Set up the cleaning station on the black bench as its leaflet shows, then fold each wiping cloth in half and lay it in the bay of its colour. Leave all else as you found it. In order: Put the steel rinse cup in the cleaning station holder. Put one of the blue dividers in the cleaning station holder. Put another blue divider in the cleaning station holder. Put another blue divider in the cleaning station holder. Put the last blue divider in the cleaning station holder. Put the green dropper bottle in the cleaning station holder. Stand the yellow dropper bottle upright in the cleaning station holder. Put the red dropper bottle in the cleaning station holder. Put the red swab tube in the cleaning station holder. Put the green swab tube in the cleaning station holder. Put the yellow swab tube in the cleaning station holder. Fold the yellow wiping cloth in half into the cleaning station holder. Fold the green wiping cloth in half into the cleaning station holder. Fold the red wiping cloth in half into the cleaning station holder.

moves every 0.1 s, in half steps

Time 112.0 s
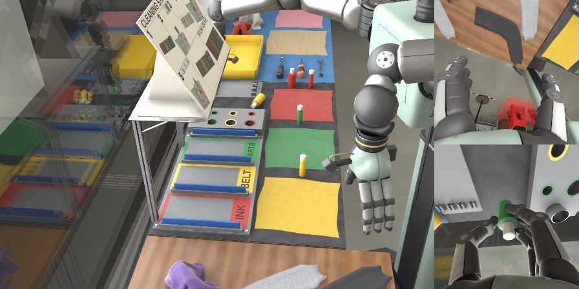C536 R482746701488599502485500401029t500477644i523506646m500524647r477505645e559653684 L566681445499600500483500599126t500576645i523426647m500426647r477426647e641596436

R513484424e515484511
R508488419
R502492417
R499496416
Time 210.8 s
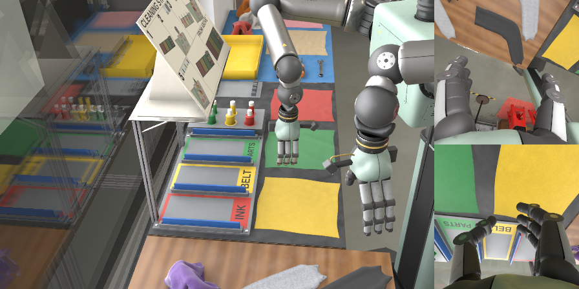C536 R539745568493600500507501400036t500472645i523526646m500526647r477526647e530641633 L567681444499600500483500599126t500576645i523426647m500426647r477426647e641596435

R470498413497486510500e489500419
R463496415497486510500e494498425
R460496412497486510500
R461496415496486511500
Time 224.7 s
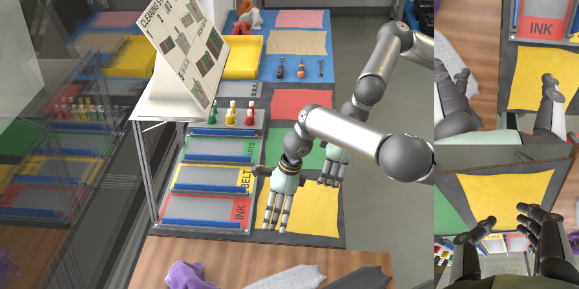C536 R568744541475597504484500401037t500472645i523527647m500527647r477526647e624661598 L526743510475597504515500599126t500576645i523397629m500426647r477397629e587658449

Rt500473504i500544501m500531503r500543501
Rt500461500i500566485m500540499r500566485
Rt500465497i500555481m500534497r500550485
Rt500477496i500527487r500528487
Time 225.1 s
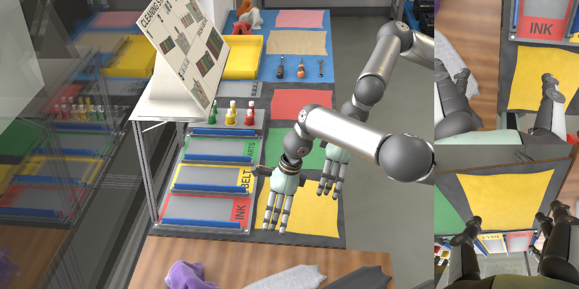C536 R568744541475597504484500401111t500438649i523589639m500566649r477587640e624661598 L526743510475597504515500599126t500576645i523397629m500426647r477397629e587658449

Rt500487497i500513490m500508498r500513491
Rt500493498i500507494r500509493
hold
R502500501t500502499m500497499 L502500507t500497500m500504500
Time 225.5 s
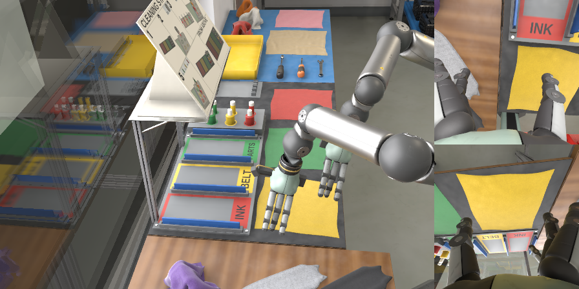C536 R568744541475597504484500401126t500425646i523602630m500574647r477601630e624661598 L526743510475597504515500599126t500576645i523397629m500426647r477397629e587658449

R502504501t500507499m500493499e501498496 L504502514t500493500m500507500
R502508501t500509499m500491499e502494494 L503506524t500490500m500509500
R504510501500502500500t500510499m500490500e502494494 L505508533t500490500m500510500
R503512503t500509500m500490500e500496494 L503508537499502502500t500491500m500510500
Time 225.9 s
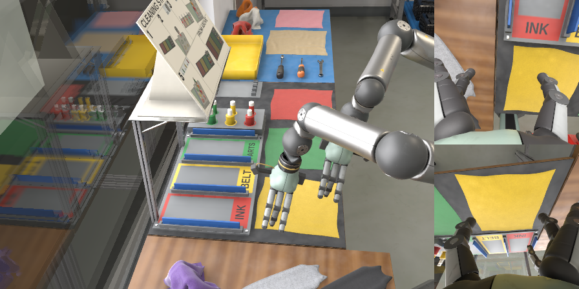C536 R568746541475597504484500401111t500434645i523603629m500563646r477602630e625660598 L526744514475597504515500599111t500566645i523397629m500437647r477397629e586659453

R503512503t500508500m500490500e500496494 L503508539t500492500m500510500
R502512501t500507500m500489500e500496494 L503508539500502500500t500494500m500511500
R502512501500502500500t500506500m500489500e500496492 L505510537t500494499m500511500
R501512502t500506499m500489500e499500496 L505510537500502500500t500494499m500511500
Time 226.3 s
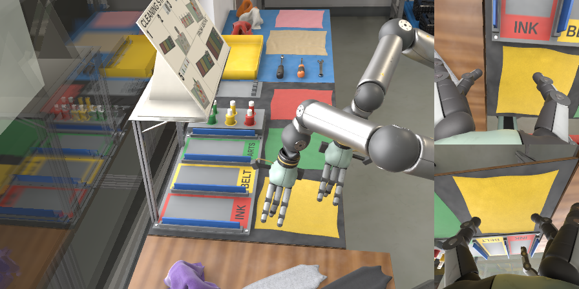C536 R568749541475597505483500401090t500443645i523603629m500550647r477602630e625658596 L527747523475597504517500599090t500558646i523397629m500450647r477397629e585660460

R504512501t500507499m500489500 L503510537t500493499m500511500
R504514501499502502500t500508500m500488500 L503510537t500492500m500511500
R501514502t500509500m500489500 L503510537499502502500t500491500m500511500
R501512502500502500500t500509500m500495500 L503508537t500491500m500505500
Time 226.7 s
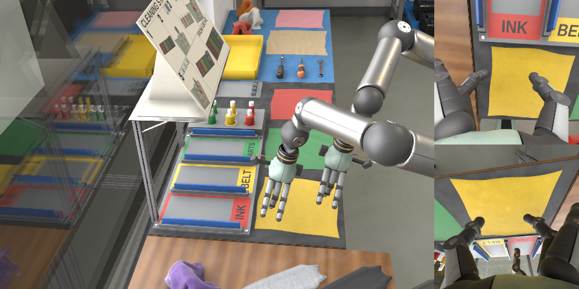C536 R568752542474597505482500402068t500451645i523603629m500537647r477602630e625660596 L527749531474597504518500598069t500549645i523397629m500463647r477397629e584661467

R502512501t500509500m500496500 L503510537500502500500t500491500m500504500
R504514501500502500500t500509500 L504512535t500491500
R503516503t500509500 L504514535502502501500t500491500
R501516502t500502499i500499501m500494499 L505514533t500497500m500507499
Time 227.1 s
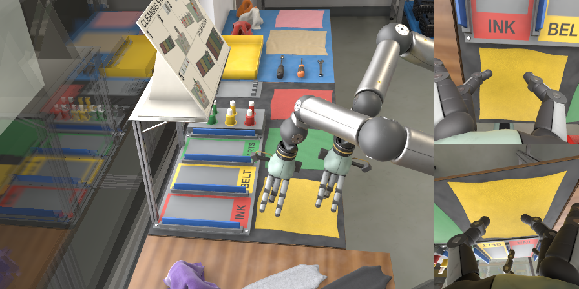C536 R568756542475597505480500402055t500461645i523603629m500533647r477602630e624662596 L527752538475597505519500598055t500540645i523397629m500466647r477397629e583664474

R502516501t500501500i500499500m500499500 L504516528t500489498i500503502m500520495r500503502
R502518501t500503500m500501500 L504520526t500498500i500501500m500499500r500501500
R504522501500502500500i500499500m500498500 L505524525t500498500i500499499r500499499
R502524501t500507499i500498502m500491498r500498502 L504526522499502502500
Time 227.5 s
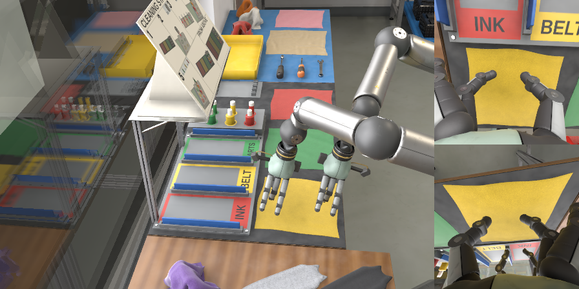C536 R568760542475597506480500402050t500464645i523601630m500532646r477602630e622665596 L528757544475597505519500598045t500535645i523399630m500471646r477399630e582667479

R502524501t500502500i500501500m500502500r500500499 L504528520
R502524501 L505530518500500500500
R502526499i500501499m500506501r500502498 L505532516
R502522501r500502498 L504528514
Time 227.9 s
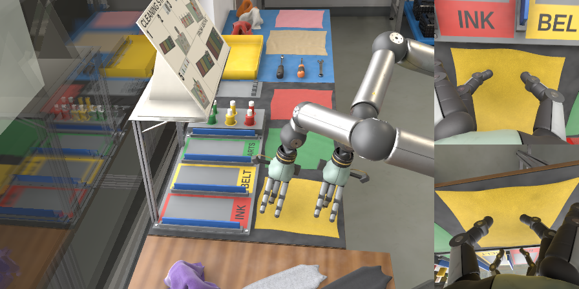C536 R568766542475597506480500402049t500466645i523602630m500532646r477599632e621668595 L528764549475597505520500598050t500535645i523397629m500467647r477397629e582671484

R502516501 L503520509
R504510501 L505510506
hold
R502498501r500503498
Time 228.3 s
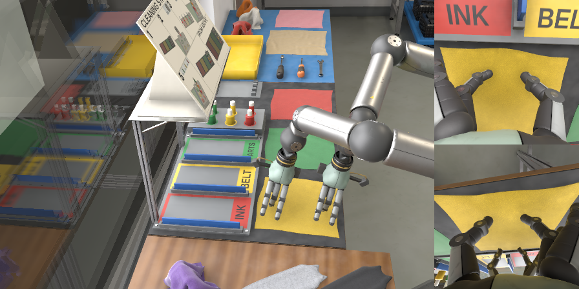C536 R568769542475597506480500402049t500466645i523602629m500533646r477598633e620670595 L528768550474597505520500598050t500535645i523397629m500467647r477397629e581673485

L502498501
Rr500504496
R502502499 L502504499
R501510496 L503510497
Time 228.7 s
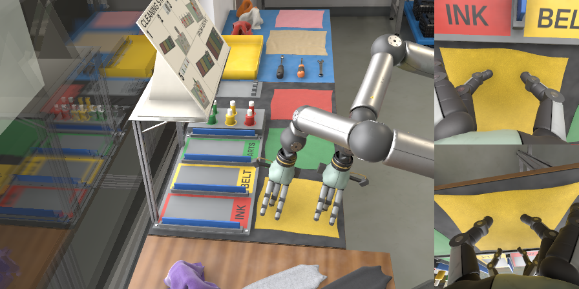C536 R568769542475597506480500402049t500466645i523602629m500533646r477601630e620670595 L528768550474597505520500598050t500535645i523397629m500467647r477397629e581674485

R501514496 L503514497
R502512499 L502514499
R502508501 L502510501
R502506501 L502508501
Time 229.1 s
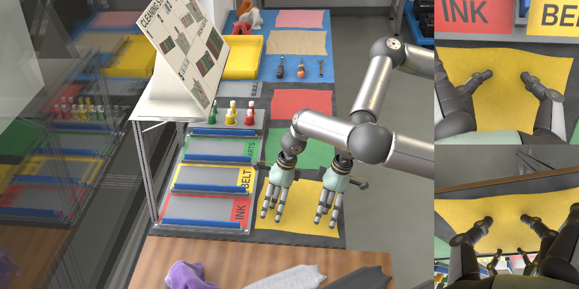C536 R568772541475597506480500402049t500466645i523602629m500533646r477602629e620672595 L528770550474596505520500598050t500535645i523397629m500467646r477397629e581675485

R500506500
R502506501
L502506501
hold
Rt500499500
R502504501
hold
Rm500501501
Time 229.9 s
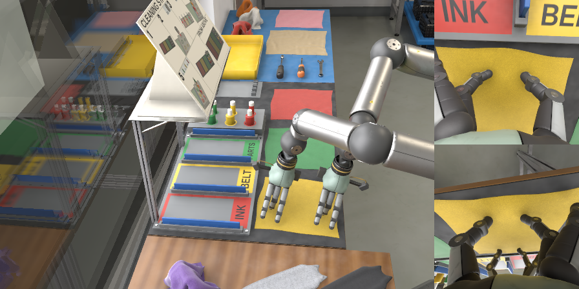C536 R568772541475597506479501402049t500465645i523602629m500532646r477602629e619672594 L528770550474596505520500598050t500534645i523397629m500467646r477397629e581675485

Lt500501501
Rt500500501
Lm500501501
Rt500503500m500497500 Lt500497500m500503500
Rt500505500m500495500 Lt500495500m500505500
hold
Rm500495500 L502504499t500495500
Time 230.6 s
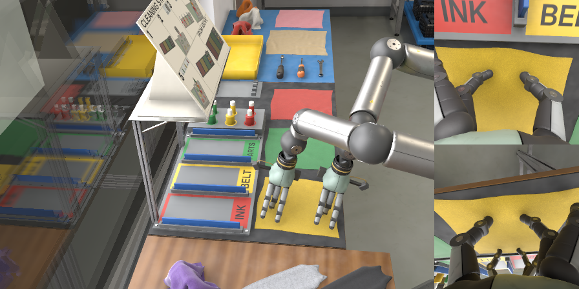C536 R568772541475597506479501402047t500466645i523602629m500531647r477602629e619672594 L528770550474596506520500598047t500533645i523397629m500468647r477397629e581675485

Rt500505500m500495500 Lt500495500m500505500
R502504501t500505500m500495500 L501506498t500494500m500505500
Rt500506500m500494500 Lm500505500
R500504500m500494500 Lt500494500m500505500
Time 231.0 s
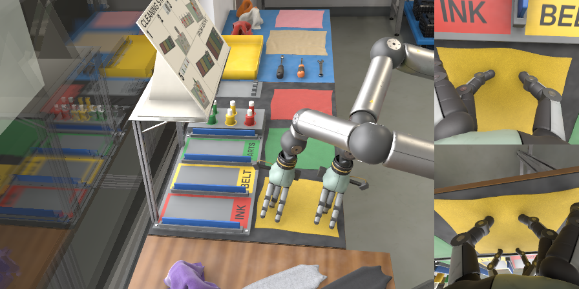C536 R568772542475597506479501402043t500468645i523602629m500529647r477602629e620672595 L528770550474596506520499598042t500531646i523397629m500472647r477397629e581675485

Rt500506500m500494500 Lt500494500m500506500
Rt500506500m500494500 Lt500493500m500506500
Rt500506499m500494499 Lt500493499m500506500
Rt500507499m500493499 Lt500493499m500506500
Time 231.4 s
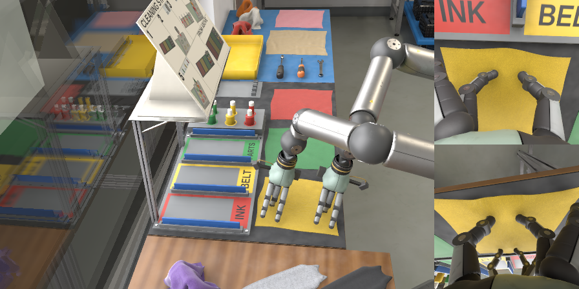C536 R568772542475597506479501402035t500470645i523602629m500523647r477602629e619672594 L528770550474596506520499598034t500529646i523397629m500478647r477397629e581675485

Rm500494499 Lt500493499m500506500
Rm500495500 Lt500493499m500506499
Rm500495500 Lm500506499
Rm500496500 Lt500493499m500506499
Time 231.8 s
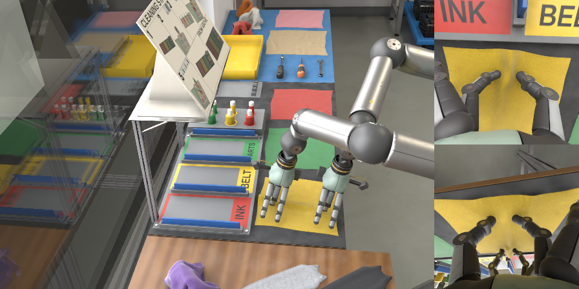C536 R568772542475597507479501402028t500471645i523602629m500516646r477602629e619672594 L528770550474596506520499598025t500526645i523397629m500483646r477397629e581675485

Rt500506499m500495500 Lm500505500
R501502496m500495500 L502506494m500504500
Rm500495500 Lm500505500
Rt500506500m500495500 Lt500494500m500505500
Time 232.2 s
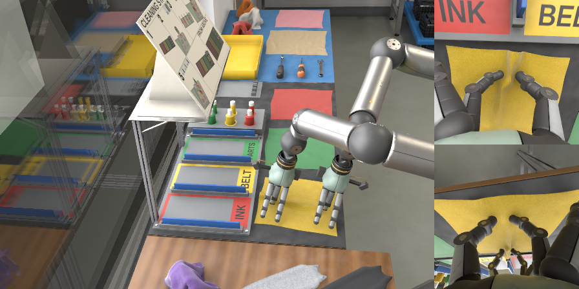C536 R568772542475597506479501402020t500473645i523602629m500511647r477602629e619672594 L528770550474596506520499598019t500525645i523397629m500488647r477397629e581675485

Rm500495500 Lm500505500
R502504499m500495500 Lm500505500
Rt500506499m500495500 Lt500492499m500505500
Rt500506499m500495500 Lm500505500
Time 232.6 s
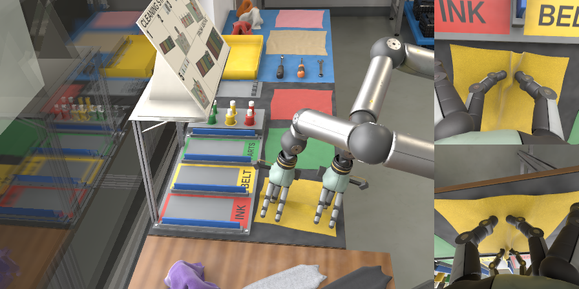C536 R568772542475597506479501402012t500475645i523602629m500505647r477602629e619672594 L528770551474596506520499598012t500524646i523397629m500494647r477397629e581675485

Rt500506500m500495500 Lt500492499m500506500
Rm500495500 Lt500492499m500506500
Rt500507500
Rt500508499 Lt500492499
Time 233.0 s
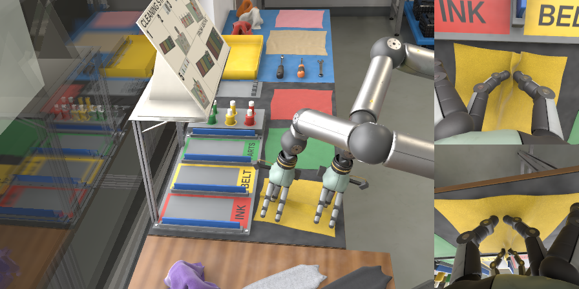C536 R568772542475597507479501402006t500476646i523602629m500500647r477602629e620672594 L529770551474596506520499598004t500521646i523397629m500499647r477397629e581675485

R500504494t500508499 Lt500492499
Rt500509499 Lt500492499
Rt500508499 Lt500492499
Rt500508499 L500506492t500491498
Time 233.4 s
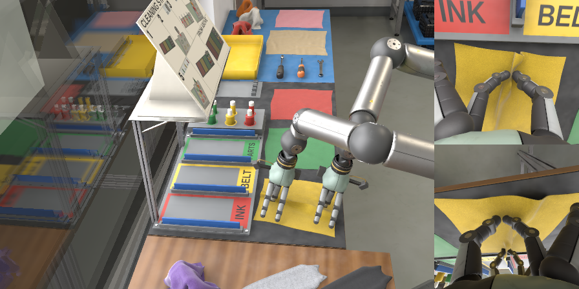C536 R568772542475597507479501402001t500481646i523602629m500500647r477602629e619672594 L529770551474596506520499598001t500518646i523397629m500499647r477397629e581675485

Rt500508499
Rt500508499 Lt500491498
Rt500508499
Rt500509499 Lt500496499m500502499
Lt500490496i500502502m500511494r500502502
R502504494t500509498 L500508494t500484493i500506505m500520488r500506505
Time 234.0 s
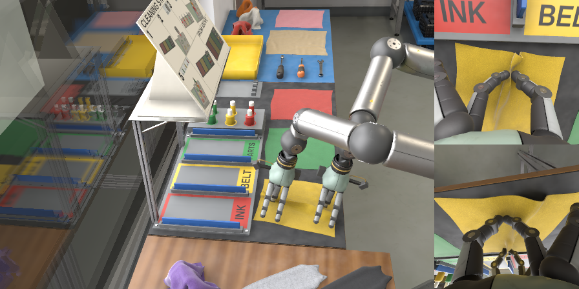C536 R568771542475597507479501402000t500485647i523602629m500501647r477602629e620672594 L529770550474596506520499598000t500517646i523397629m500499647r477397629e581675485

Rt500510498 Lt500479490i500506505m500526483r500506505
Rt500509498 Li500506505r500506505
Rt500509498m500498499 L502506494i500506505r500506505
Rt500510498 Li500506505r500506505
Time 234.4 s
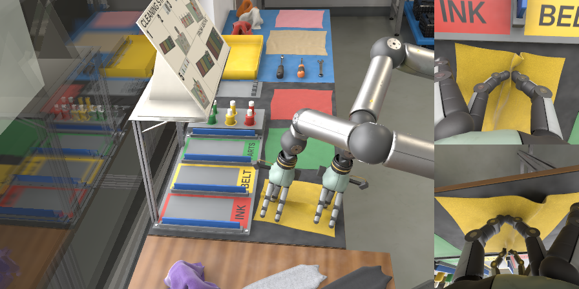C536 R568771542475597506479501402000t500488647i523602629m500503648r477602629e620672594 L528770550474596506520499598000t500516646i523404635m500499647r477404635e581675485

Li500507505r500507505
Rt500508496m500491496r500500501 Li500504503r500504503
R502504494t500515493i500496504m500482490r500496503
Rt500520489i500494505m500473483r500494505 Li500501501r500501501
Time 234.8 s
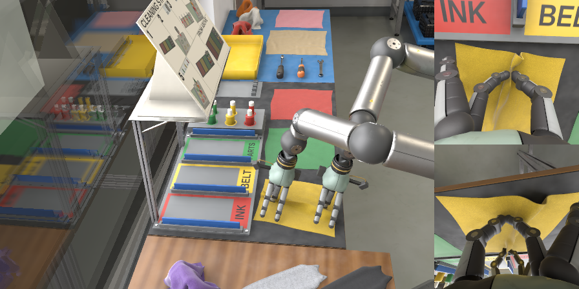C536 R568771542475597506479501402000t500490646i523602630m500503648r477602630e620672594 L528770550474596506520499598000t500516646i523410639m500499647r477410639e581675485

Rt500521489i500494505m500472482r500494505
Ri500494505r500494505
Ri500494505r500494505
Ri500493505r500493505
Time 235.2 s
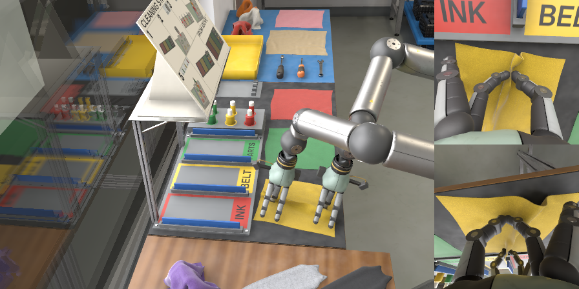C536 R568772542475597506479501402000t500491646i523595636m500503647r477594636e620672594 L528770550474596506520499598000t500516646i523411640m500499647r477411640e581675485

R502502499r500493504
Ri500497502r500493504
R502504499i500496502r500493504
Ri500496502r500493504 L502508494
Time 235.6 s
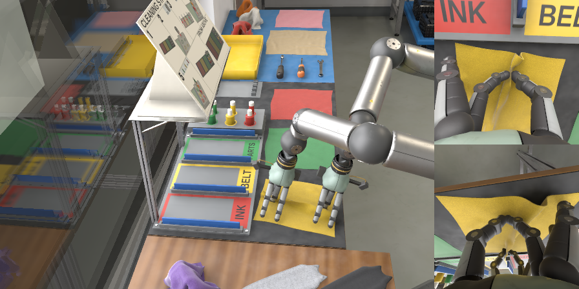C536 R568772542475597506479501402000t500491646i523588640m500503647r477586641e620672595 L528770550474596506520499598000t500516646i523411640m500499647r477411640e581675485

Ri500496502m500472483r500493503
Ri500495502r500495502 L502506494
Ri500495502r500497501
Ri500495502
R502506499i500495502
Ri500496502
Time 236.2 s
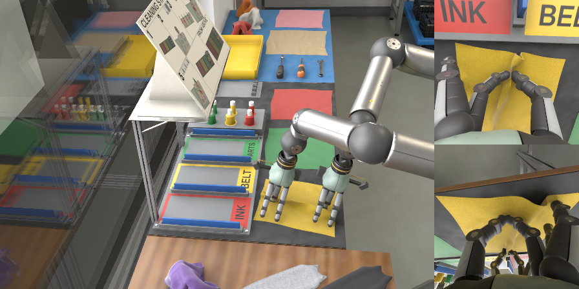C536 R568772542475597506479500402000t500491646i523581643m500503647r477578645e620672595 L528770550474596506520499598000t500516646i523411640m500499647r477411640e581675485

R502504499
hold
L501508496
hold
L502506494
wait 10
R503504503
R503502509
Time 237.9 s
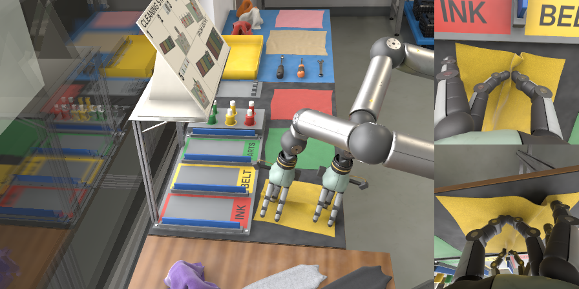C536 R568772542475597505480500402000t500492646i523580644m500503648r477578645e620672595 L528770550474596506520499598000t500516646i523411640m500499647r477411640e581675485

R504502514
R504502516
R504502516
R504502516
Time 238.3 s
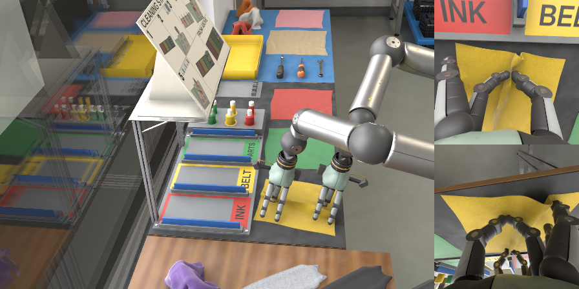C536 R568772544475597505480500402000t500492646i523580644m500503648r477578645e620672598 L528770550474596506520499598000t500516646i523411640m500499647r477411640e581675485

R504504514
hold
hold
hold
R503500505t500515492i500499500m500477486r500502499
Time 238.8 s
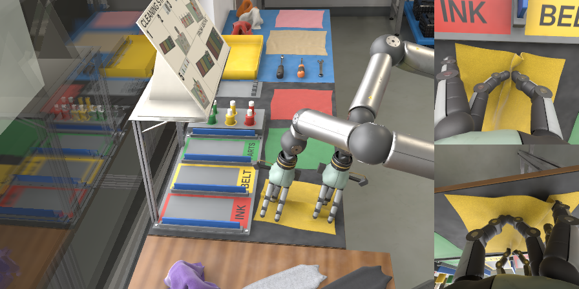C536 R568772545475597505480500402000t500492645i523580644m500503648r477578645e621672599 L528770550474596506520499598000t500516646i523411640m500499647r477411640e581675485

R503498505t500496498i500509495m500499496r500510495
R501494502t500481500i500514492m500526499r500518489
R502490499t500469500i500518488m500533500r500517489
R501490496i500515489m500531501r500512492
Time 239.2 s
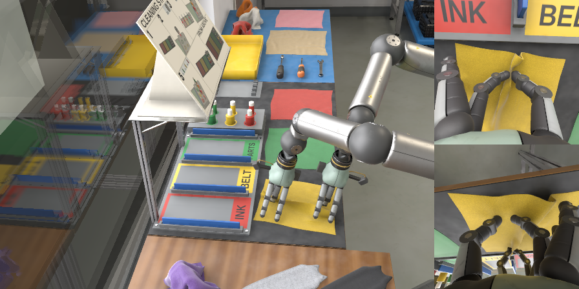C536 R569771546475597506480500402026t500477646i523593636m500521647r477593636e621671599 L528770550474596506520499598000t500516646i523411640m500499647r477411640e581675485

R501492496t500482499i500509493r500507495 L501506496
R501492496501500498500r500505496
R501494496
R499496496501500498500r500503498
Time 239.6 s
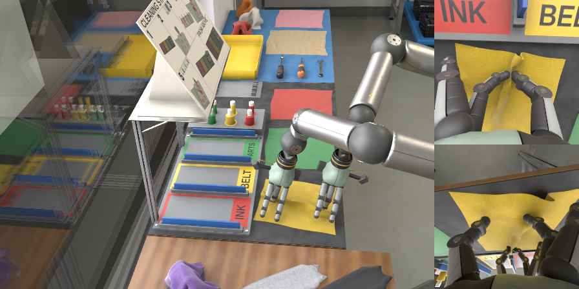C536 R569769545476597506479501402060t500460645i523602630m500538647r477601630e621671598 L528770550474596506520499598000t500516646i523411640m500499647r477411640e581675485

R500496494
R502498492499500496500
R502498494
R500498494501500498500
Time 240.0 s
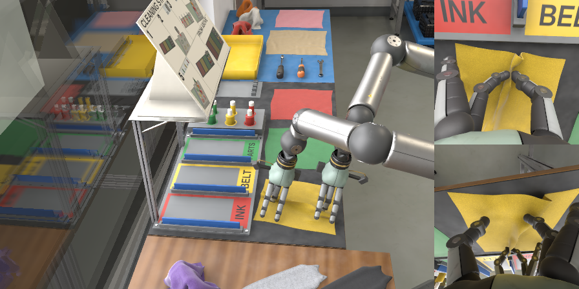C536 R569769544478597505479501402061t500459645i523602630m500538647r477603629e620671597 L528770550474596506520499598000t500516646i523411640m500499647r477411640e581675485

R500498492501500496500
R500498492499500496500
R500498494
R501500496501500498500
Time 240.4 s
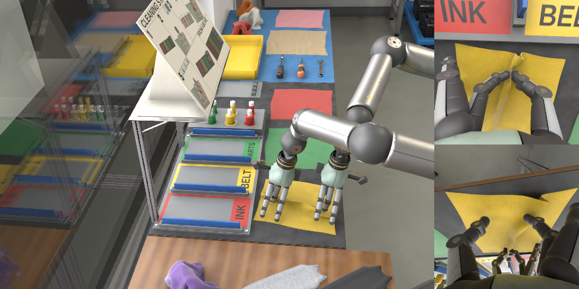C536 R568769542480598505480501402061t500459645i523602630m500538647r477603629e620671595 L528770550474596506520499598000t500516646i523411640m500499647r477411640e581675485

R501500496501500498500
hold
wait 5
R502500501
hold
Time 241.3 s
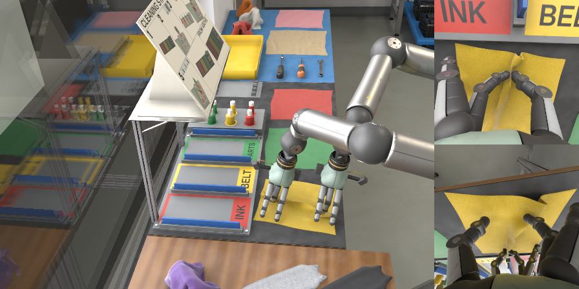C536 R568769542481598506480502402061t500459645i523602630m500538647r477603629e620671594 L528770550474596506520499598000t500516646i523411640m500499647r477411640e581675485

hold
hold
Re502492494
Re504480487
Re507474485
